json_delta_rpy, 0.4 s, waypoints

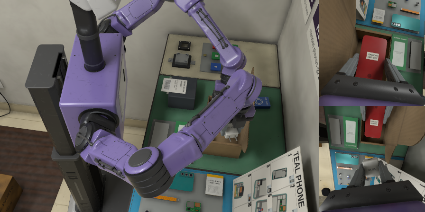R 476 -186 249, 0 7 -100, 99 14 1, 39. L 496 -27 120, -9 -49 -87, -99 17 0, 73. Base. Camera 257 -795 1107, 0 63 -77, 100 0 0

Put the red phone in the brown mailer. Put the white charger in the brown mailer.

{"right": {"position": {"x": -31.4, "y": 7.7, "z": -4.7}, "rotation": {"roll": 0.3, "pitch": 0.7, "yaw": -3.0}, "grip": 0.36}, "left": {"position": {"x": -1.1, "y": -0.6, "z": 0.4}, "rotation": {"roll": -0.5, "pitch": 0.0, "yaw": 0.0}, "grip": 0.68}, "base": {"forward": -0.1, "left": 0.0, "turn_left": 0.0}}
